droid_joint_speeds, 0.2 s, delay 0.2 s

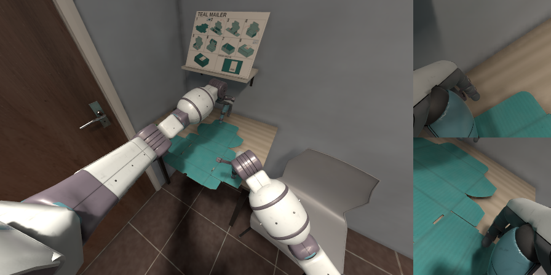R joints 47 19 -44 117 2 -94 56, 632 1 803, 1 8 -100, 99 -13 0, 34, tips 21 20 153, 21 95 154, 9 54 93. L joints 85 17 -42 56 41 -71 8, 972 138 877, -12 2 -99, -96 25 12, 68, tips 21 2 153, 21 -118 155, 8 -55 93. Torso joints 460. Base. Head 18 44. Camera 199 25 1423, 69 22 -69, 30 -95 0

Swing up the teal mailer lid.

[0.00, 0.00, 0.00, -0.01, 0.00, 0.00, 0.00, 0.64, 0.000, 0.000, 0.000, 0.000, 0.000, 0.000, 0.000, 0.000, 0.000, -0.05, -0.10, -0.01, -0.27, -0.03, 0.22, -0.10, 0.43, 0.000, 0.000, 0.000, 0.000, 0.000, 0.000, 0.000, 0.000, 0.000, 0.000, 0.000, 0.000, 0.00, 0.00, 0.00]
